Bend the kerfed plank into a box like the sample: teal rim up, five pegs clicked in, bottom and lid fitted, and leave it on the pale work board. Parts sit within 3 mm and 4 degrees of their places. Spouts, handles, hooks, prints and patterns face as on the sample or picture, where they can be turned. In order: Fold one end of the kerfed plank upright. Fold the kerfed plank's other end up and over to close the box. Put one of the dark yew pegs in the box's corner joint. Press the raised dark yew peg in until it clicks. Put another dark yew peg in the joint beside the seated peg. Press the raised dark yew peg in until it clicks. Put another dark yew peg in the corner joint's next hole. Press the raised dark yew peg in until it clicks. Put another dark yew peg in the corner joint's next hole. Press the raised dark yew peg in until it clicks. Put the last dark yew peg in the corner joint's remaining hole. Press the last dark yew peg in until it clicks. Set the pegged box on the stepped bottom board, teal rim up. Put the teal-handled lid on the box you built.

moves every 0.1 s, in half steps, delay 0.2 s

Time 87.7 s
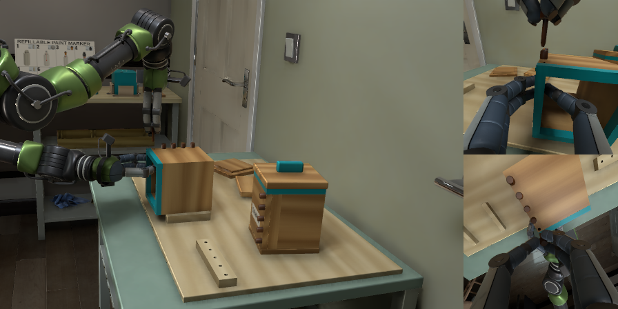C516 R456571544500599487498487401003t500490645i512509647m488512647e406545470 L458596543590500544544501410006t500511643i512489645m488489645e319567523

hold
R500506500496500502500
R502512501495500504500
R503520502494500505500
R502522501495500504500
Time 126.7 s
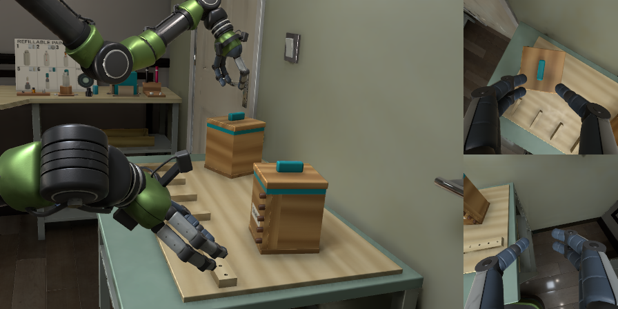C516 R497581408575564517522500402036t500473646i512526647m488526647e378567403 L503551614518594528570507429045t500532645i512470646m488469646e423536558

hold
hold
L498496496
hold
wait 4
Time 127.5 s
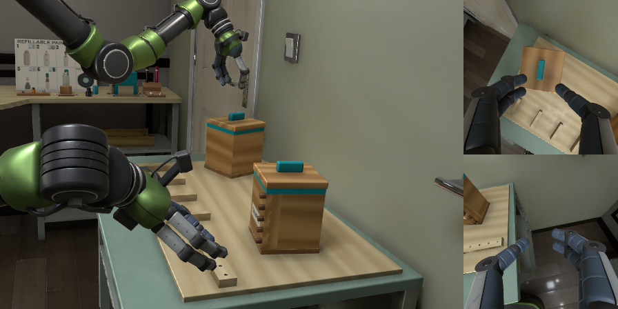C516 R497581408575564517522500402036t500473646i512526647m488526647e378567403 L503551613518594528570507429045t500532645i512470646m488469646e424536558

hold
hold
hold
hold
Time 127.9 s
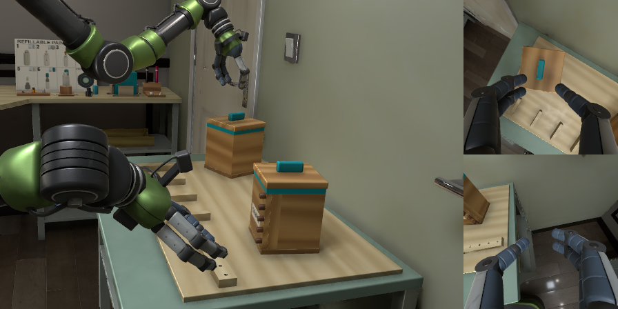C516 R497581408575564517522500402036t500473646i512526647m488526647e378567403 L503551613518594528570507429045t500532645i512470646m488469646e424536558

hold
hold
hold
hold
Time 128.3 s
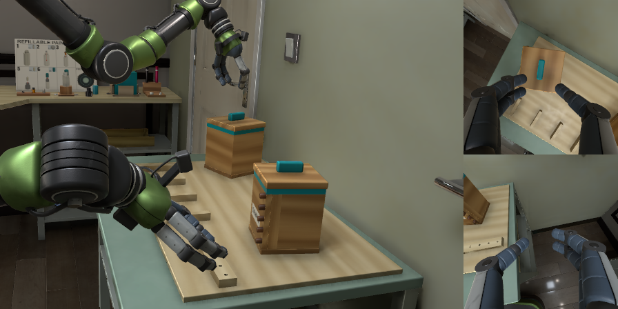C516 R497581408575564517522500402036t500473646i512526647m488526647e378567403 L503551613518594528570507429045t500532645i512470646m488469646e424536558

done
